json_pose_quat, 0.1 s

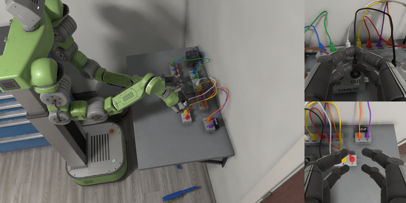R 633 -225 194, 61 0 -79, 0 -100 0, 25, tips 18 -21 147, 18 20 146, -18 20 146, -18 -20 147. L 658 -15 80, 97 -5 -23, -7 -99 -9, 0, tips 18 3 147, 18 -6 147, -18 -11 146, -18 11 145. Base. Camera 440 -899 1246, 3 56 -82, 99 -14 -6
{"right": {"position": [0.633, -0.225, 0.194], "rotation": [0.002, 0.946, 0.000, 0.324], "gripper": 0.025, "thumb": [0.018, -0.021, 0.147], "index": [0.018, 0.020, 0.146], "middle": [-0.018, 0.020, 0.146], "ring": [-0.018, -0.020, 0.147]}, "left": {"position": [0.658, -0.015, 0.080], "rotation": [0.014, -0.783, 0.058, -0.620], "gripper": 0.000, "thumb": [0.018, 0.003, 0.147], "index": [0.018, -0.006, 0.147], "middle": [-0.018, -0.011, 0.146], "ring": [-0.018, 0.011, 0.145]}, "base": [0.000, 0.000, 0.000]}

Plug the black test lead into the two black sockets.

{"right": {"position": [0.632, -0.225, 0.194]}, "left": {"position": [0.656, -0.015, 0.078], "rotation": [0.016, -0.785, 0.058, -0.616], "thumb": [0.019, -0.022, 0.131], "index": [0.018, 0.028, 0.124], "middle": [-0.018, 0.020, 0.128], "ring": [-0.018, -0.020, 0.127]}}
